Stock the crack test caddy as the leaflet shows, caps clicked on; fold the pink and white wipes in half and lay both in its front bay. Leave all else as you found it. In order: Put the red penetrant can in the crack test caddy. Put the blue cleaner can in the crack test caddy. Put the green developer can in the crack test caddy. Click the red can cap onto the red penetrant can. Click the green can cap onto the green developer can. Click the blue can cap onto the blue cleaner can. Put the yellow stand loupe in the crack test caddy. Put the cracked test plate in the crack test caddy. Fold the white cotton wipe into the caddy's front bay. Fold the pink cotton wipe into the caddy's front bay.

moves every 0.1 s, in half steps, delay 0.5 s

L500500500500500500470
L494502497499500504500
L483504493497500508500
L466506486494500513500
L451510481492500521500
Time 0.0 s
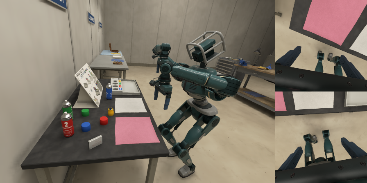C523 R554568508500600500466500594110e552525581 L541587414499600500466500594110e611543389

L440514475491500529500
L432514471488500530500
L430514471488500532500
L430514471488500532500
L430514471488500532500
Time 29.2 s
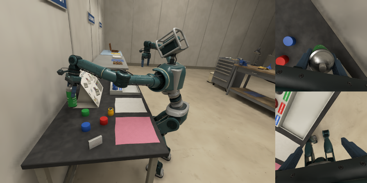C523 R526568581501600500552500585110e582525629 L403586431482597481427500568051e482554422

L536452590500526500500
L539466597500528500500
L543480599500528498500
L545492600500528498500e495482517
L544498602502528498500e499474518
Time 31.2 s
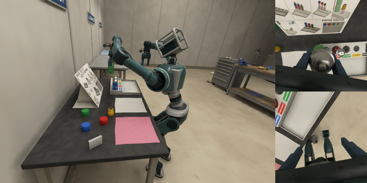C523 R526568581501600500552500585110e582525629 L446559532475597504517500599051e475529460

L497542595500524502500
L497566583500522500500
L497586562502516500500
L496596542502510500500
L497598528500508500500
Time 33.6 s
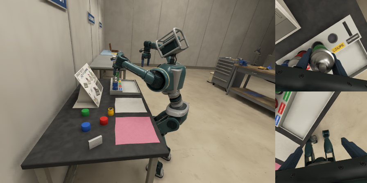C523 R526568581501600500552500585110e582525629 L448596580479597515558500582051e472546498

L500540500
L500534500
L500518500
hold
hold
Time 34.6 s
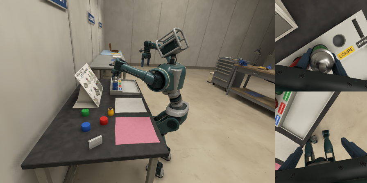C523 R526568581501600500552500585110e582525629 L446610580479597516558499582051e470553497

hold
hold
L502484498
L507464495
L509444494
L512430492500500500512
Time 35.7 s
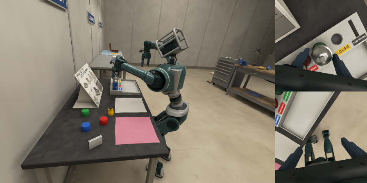C523 R526568581501600500552500585110e582525629 L448600578479596516558499582069e470548495

hold
hold
hold
hold
B500501503
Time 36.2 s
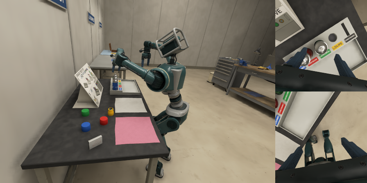C523 R526568581501600500552500585110e582525629 L449585577479597516558499582078e472542495

B500503510
B499506520
B498510530
B498513540
B498515550
B497517558
B497520565
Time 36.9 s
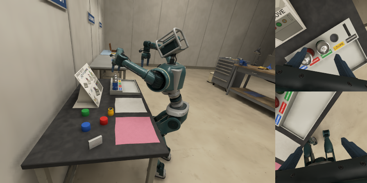C523 R523568579501600500550500587110e578525628 L446586572478597515555500583078e472542491

B496522571
B496523575
B496524578
B496524579
B495524579
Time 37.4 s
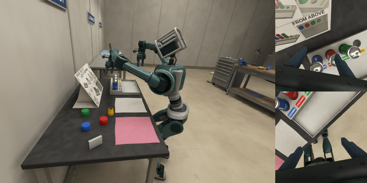C523 R509568558501600500532500595110e553525616 L435585537476597510538500592078e476542462

B495524578
B496523575
B497521571
B497520566
B497518559
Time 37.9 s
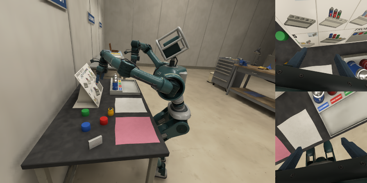C523 R495568522501600500503500600110e520525591 L430586480474597503510499600078e491542421

B497516551
B498513542
B499510532
B499507523
B499503512
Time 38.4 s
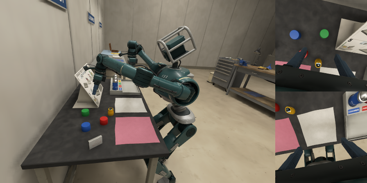C523 R492568488501600501477500597110e498525561 L440586431474597497484499599078e515542389

hold
hold
hold
hold
hold
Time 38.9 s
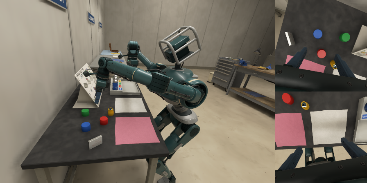C523 R493568473500600501466499594110e491525547 L448586411475597494473499596078e527542378

hold
L505518505501502496500
L510538510502504490500
L517564517503506484500
L520582524506508479500
L524592527506510477500
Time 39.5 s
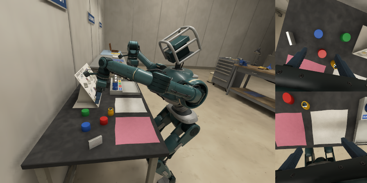C523 R493568474500600500467500594110e491525547 L448585411475597493473499596078e527542378

L524588525504508476500
L521570520503506482500
L514548515502506488500
L507524507
L502506502500500498500
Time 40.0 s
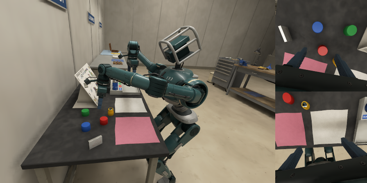C523 R493568474500600500467500594110e491525547 L452601416488599498478500598078e523551380

hold
L500500500
hold
hold
hold
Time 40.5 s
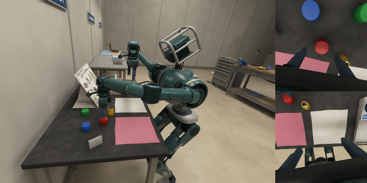C523 R493568474500600500467500594110e491525547 L456614420500600500482500598078e521557382

L498500500
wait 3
L500512502
L499526504
L498540502
L498546502502500498500
L500548502
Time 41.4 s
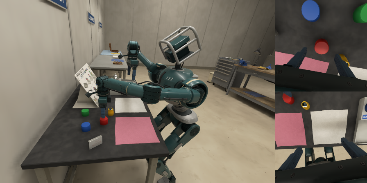C523 R493568474500600500467500594110e491525547 L455614420500600500482500598078e520557382

L500546500500500500500
L500540500
L500530500
L500516500
hold
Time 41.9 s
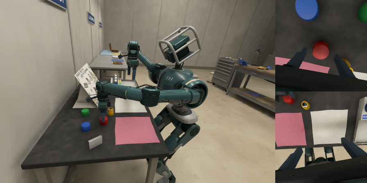C523 R493568474500600500467500594110e491525547 L455625420501600501482499598078e519562382

hold
L500500500500500500493
hold
L500500500500500500493
L500500500500500500493
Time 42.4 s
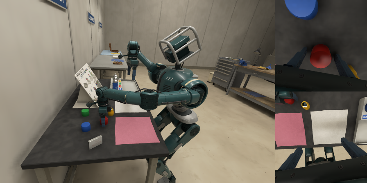C523 R493568474500600500467500594110e491525547 L455631420500600501482500598078e519566383

hold
L500500500500500500493
hold
L500500500500500500493
hold
L500500500500500500493
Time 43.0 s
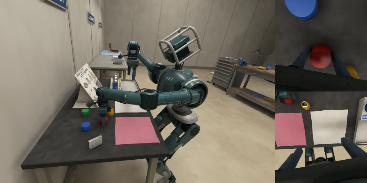C523 R493568474501600500467500594110e491525547 L455631420500600501482500598064e519566383

hold
hold
hold
L500500500500500500493
hold
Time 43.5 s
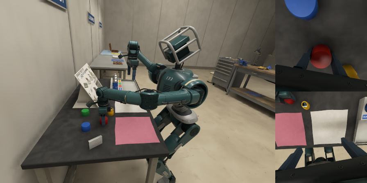C523 R493568474501600500467500594110e491525547 L455631420500600501482500598050e519566383

hold
R485510493500500502468 L502482498
R468520484499502504500 L507462497
R448534474499504506500 L518438493500496500500
R431546465497504508500 L532422492500494500500e521450471
R420552459497506508500 L541410489500492500500e528442467
R414554458496506509500 L549408487500490498500e533446465
R412556458496506509500 L552408485500490498500e534452468
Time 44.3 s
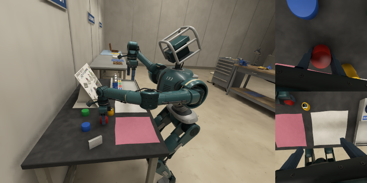C523 R490570472499600500467499594096e490526546 L456627420500600500482500598048e520564382

R413556456496506509500 L552408485500490500500e538452470
R411556455498506512500 L549412487500490500500
R411556455498504512500e483526450 L547418488500490498500
R413556456496504511500e483528446 L536436490498492498500
R410556457496506511500e485534446 L523456494498494498500
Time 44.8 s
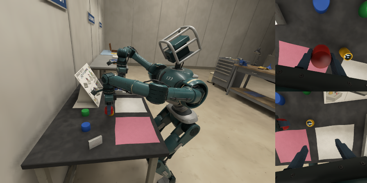C523 R469584462493600498472500596078e484532537 L467604417499600500475500597048e528550372

R410556457496506511500e488538445 L511480496
R413554456496506511500
R417552456496506509500 L500500500
R422548461496504509500
R438538470497504508500
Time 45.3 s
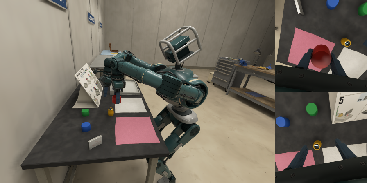C523 R445599451484599497477499597078e479540523 L478585414500600500467500594048e536540367

R459524478497502508500
R480512488
R492504497500500502500
hold
hold
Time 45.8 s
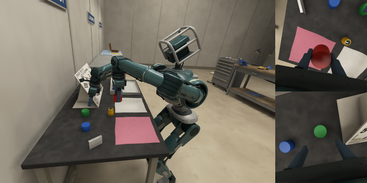C523 R425613441477597496482500598078e477552506 L478584414500600500467500594048e536540367

R498510502
R495524507
R492538509
R491546506
R489550504
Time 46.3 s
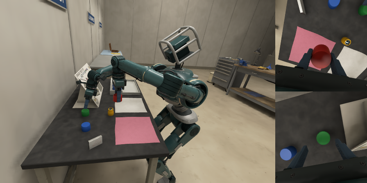C523 R422615439475597495482500598078e477554504 L478584414500600500467500594048e536540367

R488548500
R490540498
R492528497
R494514499
hold
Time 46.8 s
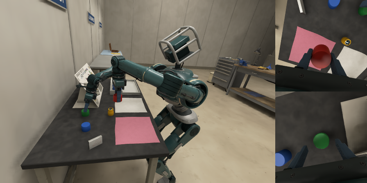C523 R420625441475597496482500598078e477560504 L478584414500600500467500594048e536540367

R500500500
R500500500500502500493
hold
R500500500500500500493
R500500500500500500493
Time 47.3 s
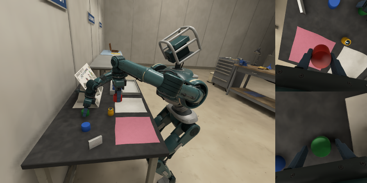C523 R418631441475597495482500598078e477564502 L478584414500600500467500594048e536540367

R500498500500500500493
R500500500500500500493
R500500500500500500493
R500500500500500500493
R500500500500500500493
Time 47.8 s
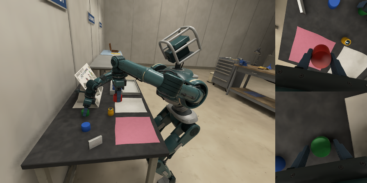C523 R418631441475597496483500599064e477564502 L478584414500600500467500594048e536540367

hold
R500500500500500500493
hold
R500500500500500500493
hold
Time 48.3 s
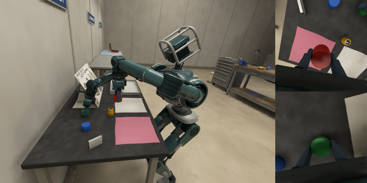C523 R418631441475597496483500599050e477564502 L478584414500600500467500594048e536540367

hold
R500482500
R502462500
R504440501
R506426501500498500500
R516414501500496500500
R528404503500494500500
R536402505500492500500
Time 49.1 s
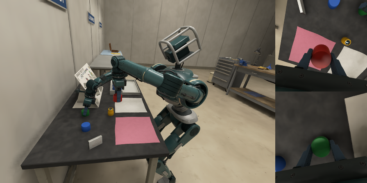C523 R418629440475597496483500599048e477562502 L478584414500600500467500594048e536540367

R538404503500490500500e512440523
R540408503500490498500
R536418503502492498500
R528436503500494500500
R518456501500496500500
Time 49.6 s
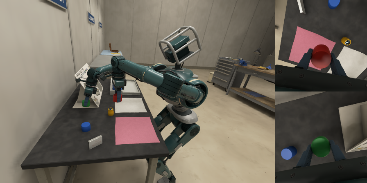C523 R422606441474596494479500598048e478549508 L478584414500600500467500594048e536540367

R510478502
hold
hold
hold
hold
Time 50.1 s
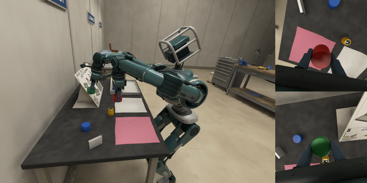C523 R431585441475596492472500596048e481538512 L478584414500600500467500594048e536540367

B500500499
B500497493
B501493483
B501488470
B501483458
B501479448
B501475439
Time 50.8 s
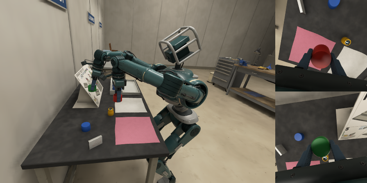C523 R432583442475597493472500596048e481537513 L478584414500600500467500594048e535540368

B501473432
B502471427
B502470424
B501470424
B501470426
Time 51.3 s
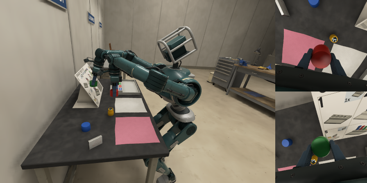C523 R426583472474596496486500599048e486537538 L467584438500600500481500598048e515540387

B501472430
B501474435
B501478443
L500500498502500500500 B501482452
B501486464
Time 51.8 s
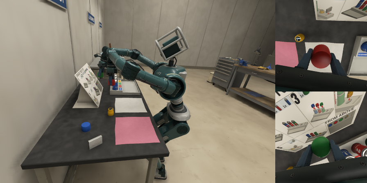C523 R426583531474597503514500599048e502537578 L456584486500600499509501600048e488540424

B501490476
B500495488
hold
L500500498
hold
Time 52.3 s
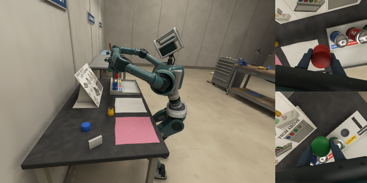C523 R438583575475597509535500594048e521537602 L458584525500600500531500595048e476540455

hold
hold
hold
R511504498500498500500
R521510496500496500500
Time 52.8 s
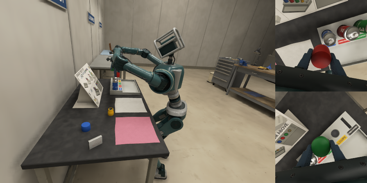C523 R441583581476597510538500592048e523537604 L459584530500600500534500594048e475540458

R527510495500496500500
R525510494500496498500
R515506497
hold
hold
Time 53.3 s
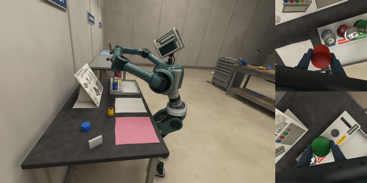C523 R443584581475596510537500593048e524537607 L459584530500600500534500594048e475540458

R500500500
R502502500
R504514499
R509526498500500502500
R507532497
R504534499
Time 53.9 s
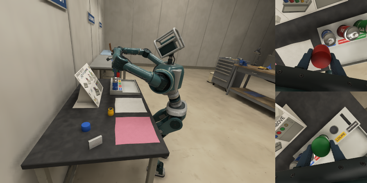C523 R446585580476597509536500593048e526537609 L459584530500600500534500594048e475540458

R502536498
R500534498
R500528500
R500522500
R500520500
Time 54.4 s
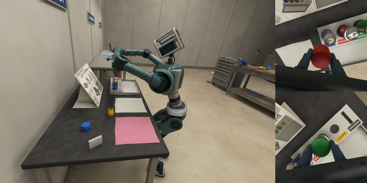C523 R448592580475596510536500593049e527539612 L459584530500600500534500594048e475540458

R500524500
R500524500
hold
R502512498
R502500498
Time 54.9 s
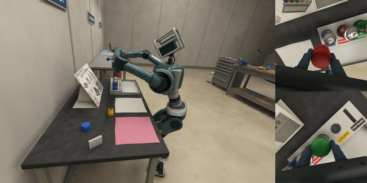C523 R448597579474596510536500593050e526541613 L459584530500600500534500594048e475540458

R500488500
R500478500
R500478498
hold
R500498500
hold
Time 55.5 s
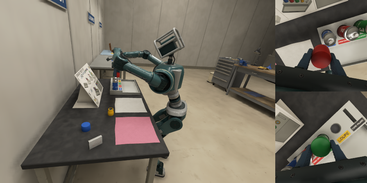C523 R448597579475596509536500593051e526541612 L459584530500600500534500594048e475540458

R500500500
R500506500
R500512500
R500514500
R500512500500500500514
hold
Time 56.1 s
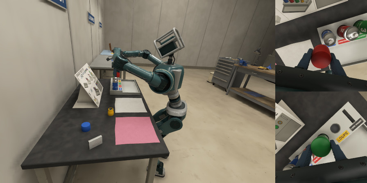C523 R448594579475596509535500593051e526540612 L459584530500600500534500594048e475540458

hold
hold
hold
hold
R504484499
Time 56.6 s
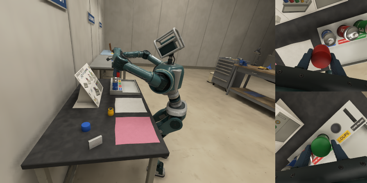C523 R448597579475596509536500593065e526542613 L459584530500600500534500594048e475540458

R509466498
R516446499e514472501
R528442501498498498500e521468506
R558470506498492491500e535478529
R587508514498488487500
R598532518498486487500
R597542516496486487500 L499500504
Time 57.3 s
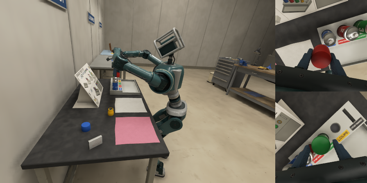C523 R449592579475596509535500594065e528538613 L459584530500600500534500594048e475540458

R597550516497486485500 L495502517
R596552518497486485500 L492502535
R596554518497486485500e551520544 L485504562
R595552515499486486500 L479506584
R589548514498488487500 L477508591500502502500
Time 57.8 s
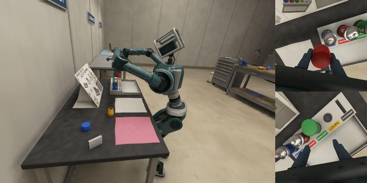C523 R469590582482598506527499596065e540537625 L459584531500600500534500594048e475540458

R583546515498488487500 L478506589
R565534512498490489500 L483504572
R544522506497494493500 L487504548
R522512502499498496500 L492502523
hold
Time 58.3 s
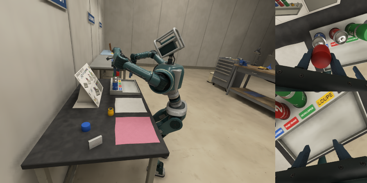C523 R494604585493600502514499599065e554544637 L455585546501600500534500594048e476541477

hold
hold
L500500500
hold
L498506500
